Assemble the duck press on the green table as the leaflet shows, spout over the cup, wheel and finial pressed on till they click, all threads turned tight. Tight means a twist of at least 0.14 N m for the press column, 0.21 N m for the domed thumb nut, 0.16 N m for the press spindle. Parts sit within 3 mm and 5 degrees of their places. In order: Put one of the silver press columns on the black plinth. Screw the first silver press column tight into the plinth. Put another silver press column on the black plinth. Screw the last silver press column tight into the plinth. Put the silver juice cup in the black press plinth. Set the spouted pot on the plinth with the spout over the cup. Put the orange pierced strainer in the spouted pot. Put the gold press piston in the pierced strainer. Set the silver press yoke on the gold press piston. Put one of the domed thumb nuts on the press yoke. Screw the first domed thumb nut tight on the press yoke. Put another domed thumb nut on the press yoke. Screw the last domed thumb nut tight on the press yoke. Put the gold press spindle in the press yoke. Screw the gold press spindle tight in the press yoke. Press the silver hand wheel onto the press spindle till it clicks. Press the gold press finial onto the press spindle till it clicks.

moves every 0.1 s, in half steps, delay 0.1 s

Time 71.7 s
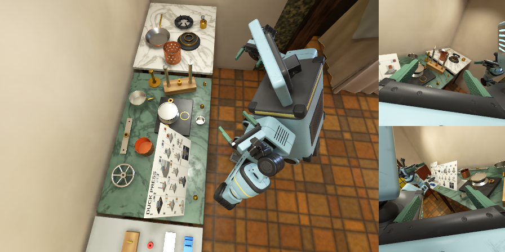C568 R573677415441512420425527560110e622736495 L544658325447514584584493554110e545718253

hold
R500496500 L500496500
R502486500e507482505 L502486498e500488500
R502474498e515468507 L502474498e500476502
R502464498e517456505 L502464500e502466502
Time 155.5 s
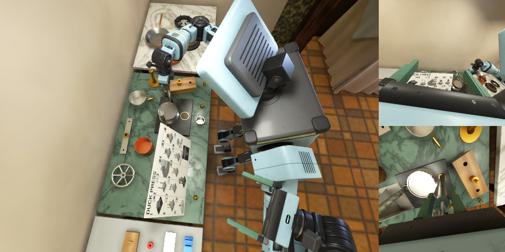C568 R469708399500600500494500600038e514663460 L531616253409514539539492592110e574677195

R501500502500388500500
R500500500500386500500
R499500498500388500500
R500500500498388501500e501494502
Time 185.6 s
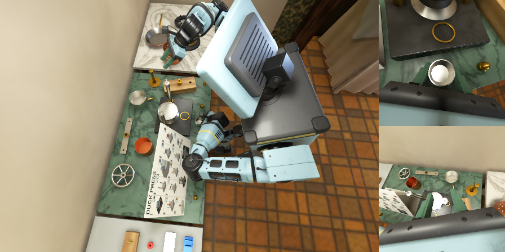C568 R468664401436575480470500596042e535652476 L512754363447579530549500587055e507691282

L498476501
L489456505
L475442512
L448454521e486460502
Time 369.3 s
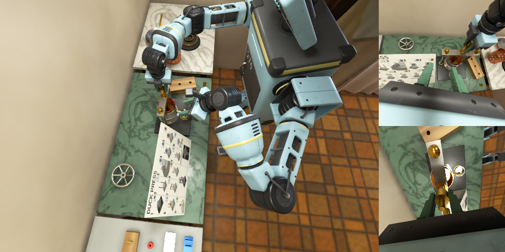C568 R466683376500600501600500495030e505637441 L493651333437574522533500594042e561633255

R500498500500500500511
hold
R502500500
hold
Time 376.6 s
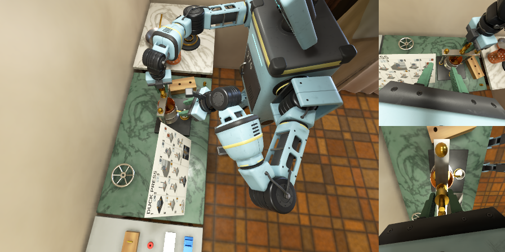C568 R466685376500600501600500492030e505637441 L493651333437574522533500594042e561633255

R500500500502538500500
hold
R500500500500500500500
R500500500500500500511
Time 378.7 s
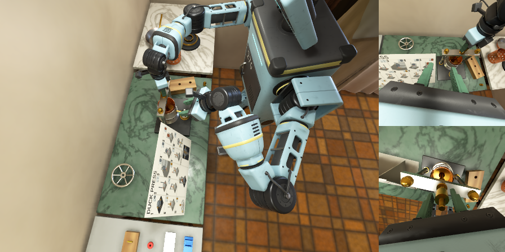C568 R466685376500600501445499583041e505636441 L493651333437574522533500594042e561633255

R500500500500388500500
R498500500500386500500
R500498500500386500500
R500500500500388498500
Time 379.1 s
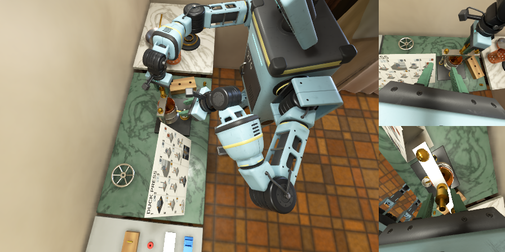C568 R466685375500600501401500513041e505635441 L493651333437574522533500594042e561633255

R500500500500388498500
R500500500500388500500
R500500500500388500500
R500500500500388500500
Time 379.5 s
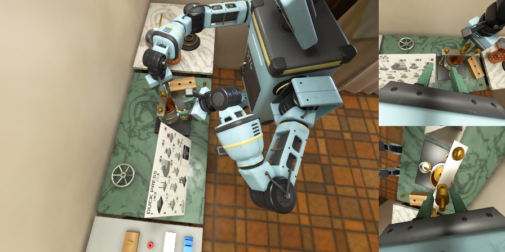C568 R466685375500600501425501434041e505635441 L493651333437574522533500594042e561633255

R500500500498388498500
R500500500500388498500
R500500500500388500500
R500500500500388500500
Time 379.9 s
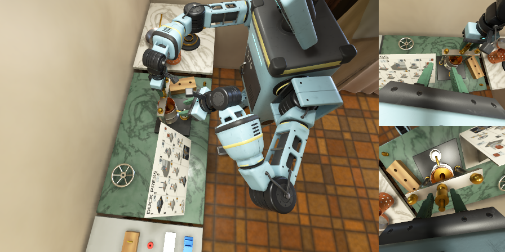C568 R466685375500600501501501400041e505634441 L493651333437574522533500594042e561633255

R500500500500388500500
R500500500500386500500
R500500500500404500497
R500500500500448498500
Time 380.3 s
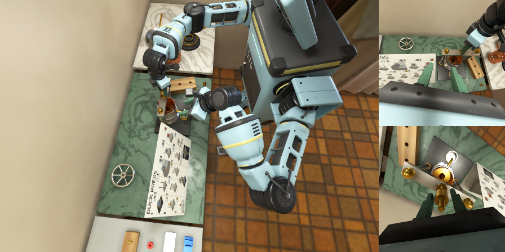C568 R466685375500600501572501431038e505634441 L493651333437574522533500594042e561633255

R500500500500486498497
R500500500500500500500
R500500500500500500497
hold
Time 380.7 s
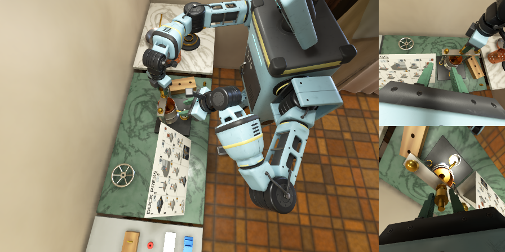C568 R466685376500600501577500436032e505634441 L493651333437574522533500594042e561633255

R500500500500500500497
hold
R500500498500500500497
hold
R500500498500518500500
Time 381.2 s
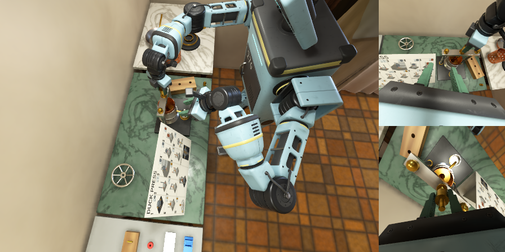C568 R466685376500600501577500436029e505634441 L493651333437574522533500594042e561633255

R500500498500562502500
R500502498500598502500
R500502498500612500500
R500502498500612500500
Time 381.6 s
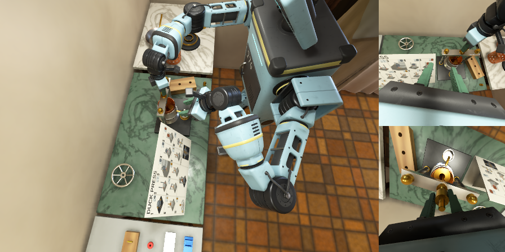C568 R466685376500600501524501403029e505634441 L493651333437574522533500594042e561633255

R500502500500612500500
R500502500502614500500
R500502500502612500500
R500502500502612500500
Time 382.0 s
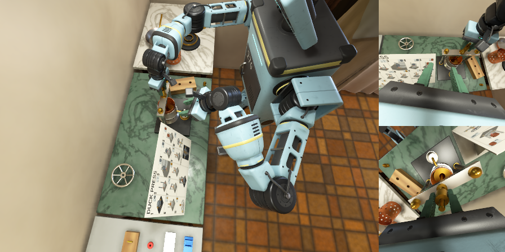C568 R466685375500600501452501412029e505635441 L493651333437574522533500594042e561633255

R500502500502612500500
R502502500502614500500e500508500
R502502500502614500500
R502502500502612500500
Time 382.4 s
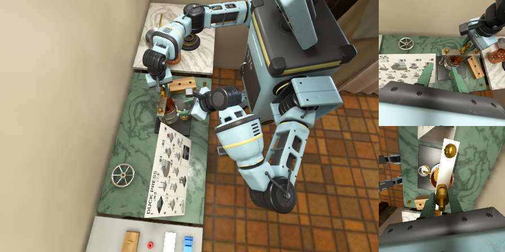C568 R466686375500600501401500489029e505636441 L493651333437574522533500594042e561633255

R502502500500612500500
R502502500500614500500
R502502500500614500500
R502502500500612500500
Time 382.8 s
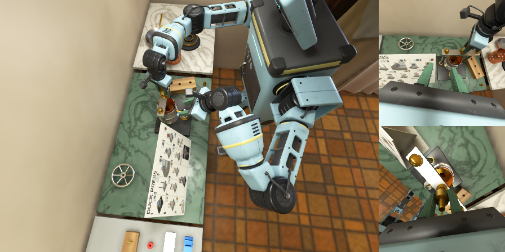C568 R466686375500600501427500568029e505636441 L493651333437574522533500594042e561633255

R502502500500612500500
R502502500500612500500
R502502500502612500500
R502502500502612500500
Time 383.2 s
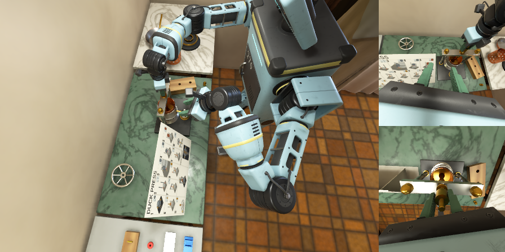C568 R466686375500600501492499600029e505637441 L493651333437574522533500594042e561633255

R502502500500614500500
R502502498500612500500
R502502498502612500500
R502502498500612500500
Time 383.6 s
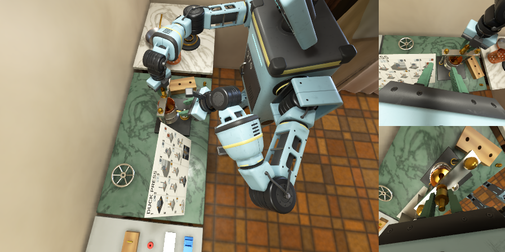C568 R466687376500600501577500564029e505637441 L493651333437574522533500594042e561633255

R502502498500614500500
R502502498500612500500e500512498
R502502498500604500500
R502502498500566500500
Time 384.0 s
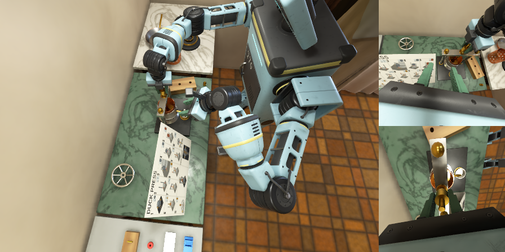C568 R466687376500600501599500486029e505639441 L493651333437574522533500594042e561633255

R502500498500524500500
hold
hold
R500500498500498500511
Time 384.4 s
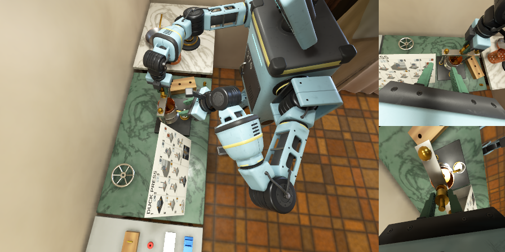C568 R466687376500600501597500475029e505639441 L493651333437574522533500594042e561633255

hold
R500500500
hold
R500500502500492500500
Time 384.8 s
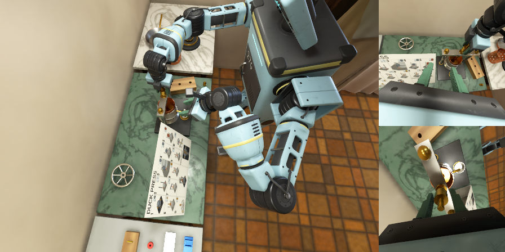C568 R466687375500600501597500476040e505639441 L494651332437574522533500594042e561633255

R500500500500452500500
R500500500500410500500
R498500500500392500500
R498500500500388500500
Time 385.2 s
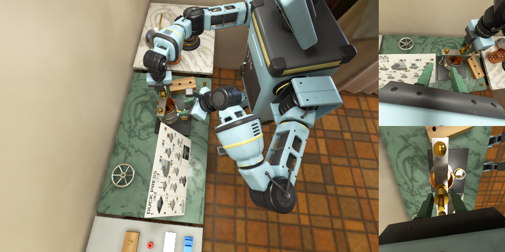C568 R466687375500600501598500521040e505639441 L493651333437574522533500594042e561633255

R500500500500386500500
R500500500500388500500
R500500500500388500500
R500500500500388500500
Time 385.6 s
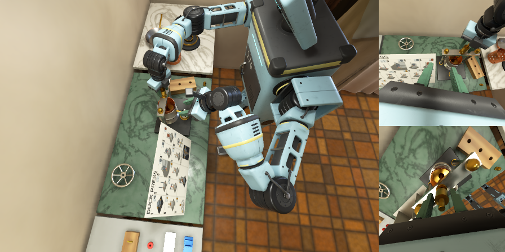C568 R466687375500600501538499592040e505638441 L493651333437574522533500594042e561633255

R500500500500388500500
R500500500500386500500
R500500500500386498500
R500500500500388498500
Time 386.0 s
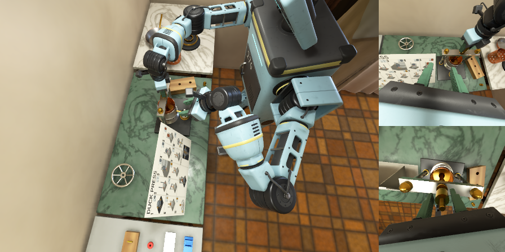C568 R466687375500600501455499589040e505637441 L493651333437574522533500594042e561633255

R500500500500388500500
R500500500500386500500
R500500500500388500500
R500500500498388500500
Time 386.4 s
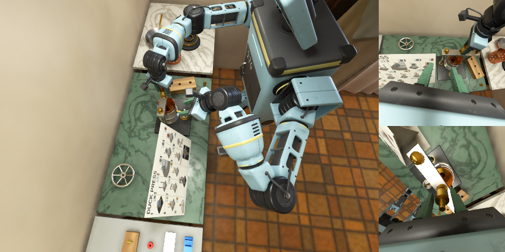C568 R466687375500600501406500535040e505636441 L493651333437574522533500594042e561633255

R500500500498388498500
R500500500500388500500
R500500500500386500500
R500500500500388500500
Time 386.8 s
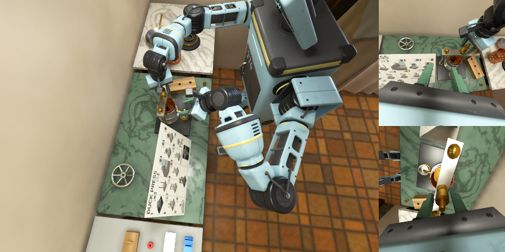C568 R466687375500600501418501443040e505636441 L493651333437574522533500594042e561633255

R500500500500388500500
R500500500500386500500
R500500500500388498500
R500500500500388498500
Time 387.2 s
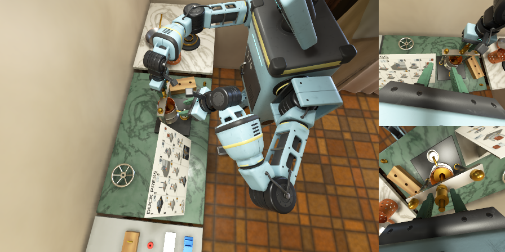C568 R466687375500600501478501402040e505636441 L493651333437574522533500594042e561633255

R500500500500386500500
R500500500500388500500
R500500500500388500497
R500500500500420500500
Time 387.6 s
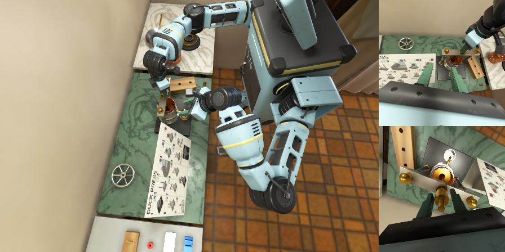C568 R466687375500600501567501426037e505635441 L493651333437574522533500594042e561633255

R500500500500466500497
hold
R500500500500502500497
hold
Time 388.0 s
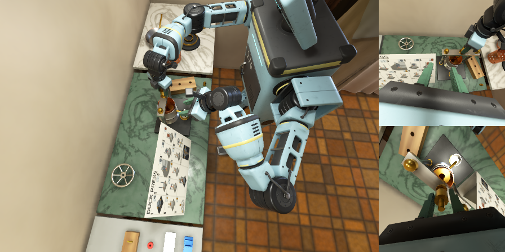C568 R466687375500600501577501436031e505635441 L493651333437574522533500594042e561633255

R500500500500500500497
hold
R500500500500500500497
hold
R500500500500502500500
R500500500500534500500
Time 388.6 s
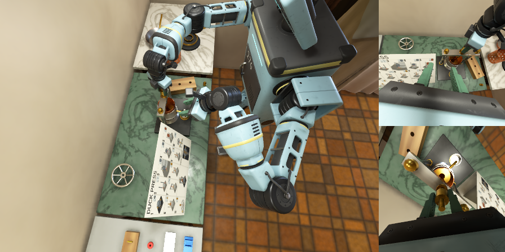C568 R466687375500600501577501436030e505635441 L493651333437574522533500594042e561633255

R500500500500580500500
R502502500500606500500
R502502500500612500500
R500502500500612500500
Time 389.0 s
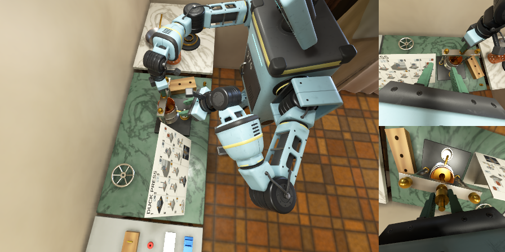C568 R466687376500600501517501401030e505635442 L493651333437574522533500594042e561633255

R500502500500612500500
R500502500500612500500
R500502500500612500500
R500502500500612500500
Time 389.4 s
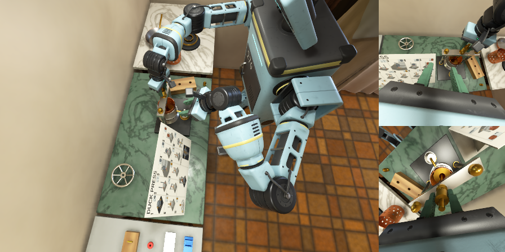C568 R466687376500600501446501416030e505636441 L493651333437574522533500594042e561633255

R500502500500614500500
R500502500500614500500
R500502500502614500500
R500502500502612500500
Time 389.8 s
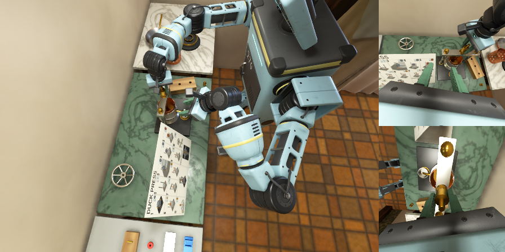C568 R466688376500600501401500486030e505636442 L493651333437574522533500594042e561633255

R500502498500612500500e500510500
R500502498500612500500
R500502500500612500500
R500502500500614500500
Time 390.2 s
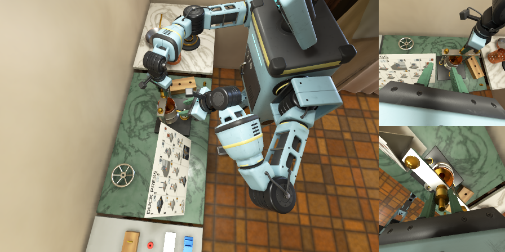C568 R466688376500600501424500565030e505637441 L493651333437574522533500594042e561633255

R500502500500614500500
R500502500500612500500
R500502500502612500500
R500502500502614500500
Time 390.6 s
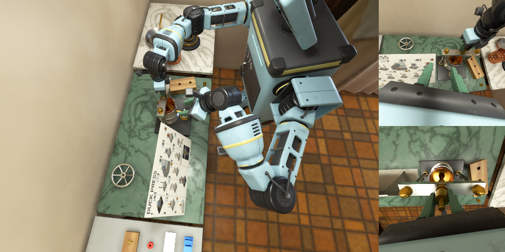C568 R466688375500600501500499600030e505638441 L493651333437574522533500594042e561633255

R500502500500614500500
R500502500502612500500
R500502500502612500500
R500502500500612500500
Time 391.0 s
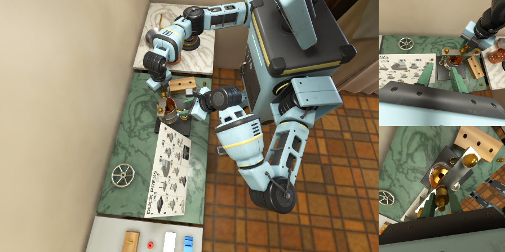C568 R466689375500600501575499566030e505639441 L493651333437574522533500594042e561633255

R500502500500614500500
R500502500502612500500
R500502500502590500500
R500500500500548500500
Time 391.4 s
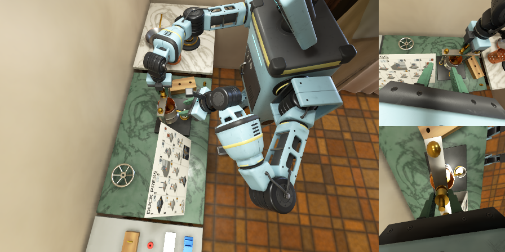C568 R466689376500600501598500483030e505639441 L493651333437574522533500594042e561633255

hold
hold
R500500500500498500511
hold
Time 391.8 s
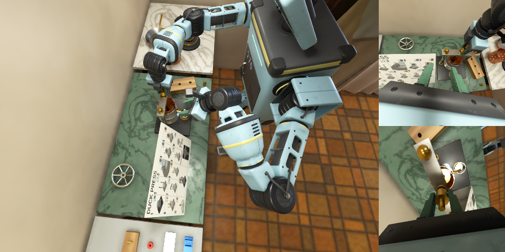C568 R466689376500600501597500477034e505639441 L493651333437574522533500594042e561633255

R500500500500500500500
hold
R500500500500494500500
R502500498500454500500
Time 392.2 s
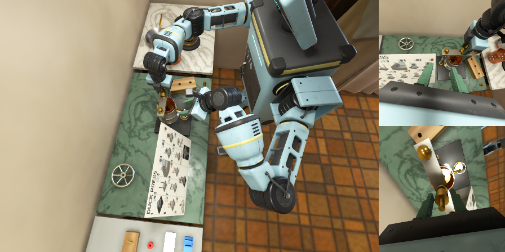C568 R466689376500600501598500478041e505639441 L493651333437574522533500594042e561633255

R502500498500410500500
R500500500500390500500
R500500500500388498500
R500500500500388498500
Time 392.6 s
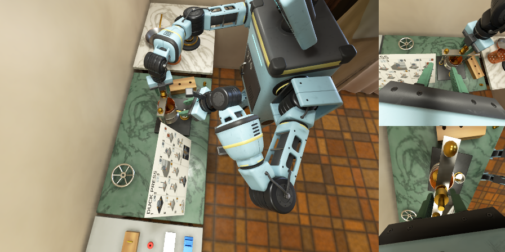C568 R466689375500600501591500542041e505639441 L493651333437574522533500594042e561633255

R500500500500386500500
R500500500500388500500
R500500500500388500500
R500500500498388500500
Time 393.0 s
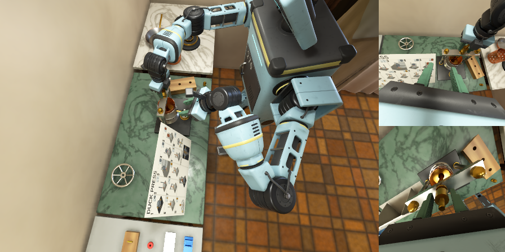C568 R466689375500600501518499598041e505638441 L493651333437574522533500594042e561633255

R500500500498388500500
R500500500500388500500
R500500500500386500500
R500500500500388500500
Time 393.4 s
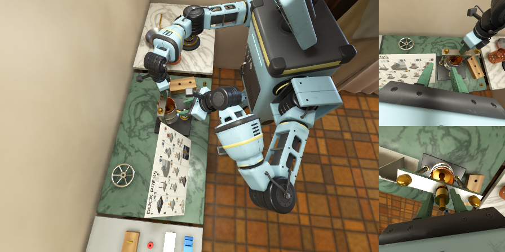C568 R466689375500600501437499578041e505637441 L493651333437574522533500594042e561633255

R500500500500388500500
R500500500500388498500
R500500500500388498500
R500500500500386500500
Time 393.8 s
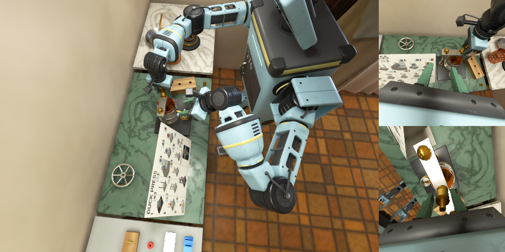C568 R466689375500600501401500515041e505637441 L493651333437574522533500594042e561633255

R500500500500386500500
R500500500500388500500
R500500500498388498500
R500500500500388498500
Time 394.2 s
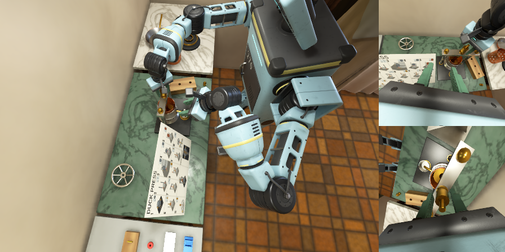C568 R467689375500600501424501435041e505637441 L493651333437574522533500594042e561633255

R500500500500388500500
R500500500500386500500
R500500500500388500500
R500500500500388500500
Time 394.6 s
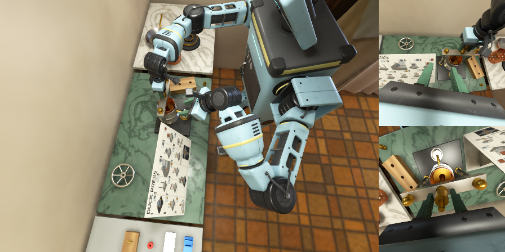C568 R466689375500600501499501400041e505636441 L493651333437574522533500594042e561633255

R500500500500388498500
R500500500500390498497
R500500500500422500500
R500500500500466500500
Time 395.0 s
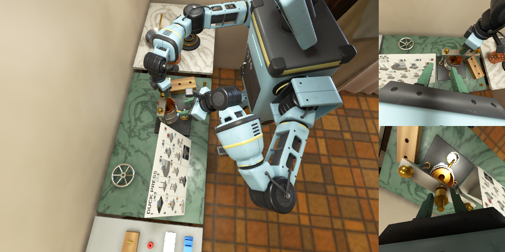C568 R467689375500600501575501434038e505636441 L493651333437574522533500594042e561633255

R500500500500492500497
hold
R498500500500502500497
hold
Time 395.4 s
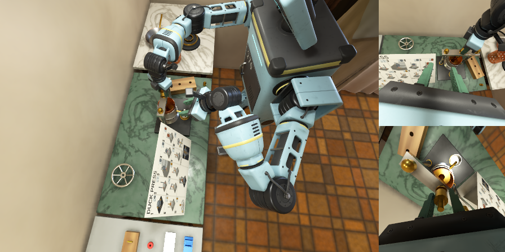C568 R466689375500600501577501436032e505636441 L493651333437574522533500594042e561633255

R500500500500500500497
hold
R502500498500500500497
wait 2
R502500498500502500500
R502500498500534500500
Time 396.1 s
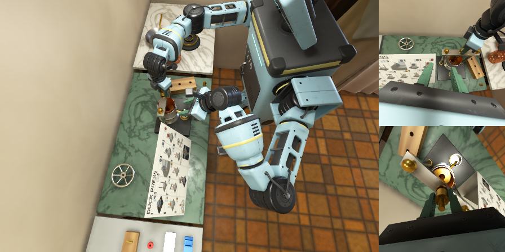C568 R466689375500600501577501436030e505636441 L493651333437574522533500594042e561633255

R502500498500578500500
R502502498500606500500
R502502498500614500500
R502502498500614500500
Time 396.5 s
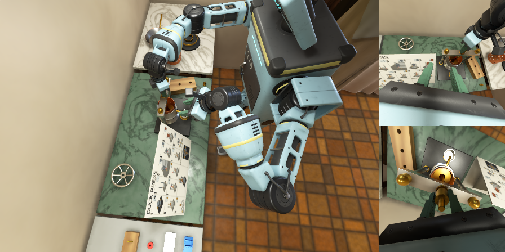C568 R466689375500600501527501404030e505636441 L493651333437574522533500594042e561633255

R502502498500614502500
R502502498502614500500
R502502498500614500500
R502502498500612500500
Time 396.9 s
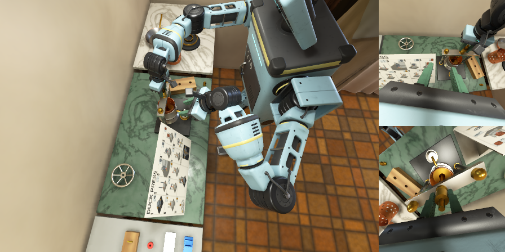C568 R466689376500600501454501411030e505636441 L493651333437574522533500594042e561633255

R502502498502612500500
R502502498502614500500e501510496
R502502498500614500500
R502502498500614500500
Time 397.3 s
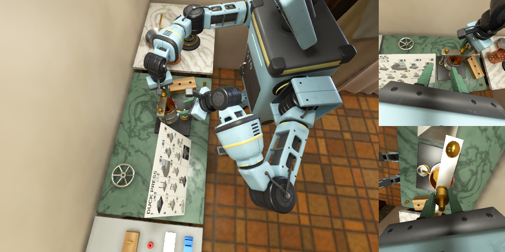C568 R466690376500600501401500486030e505638442 L493651333437574522533500594042e561633255

R502502498500614500500
R502502498500612500500
R500502498500612500500
R500502498500612500500
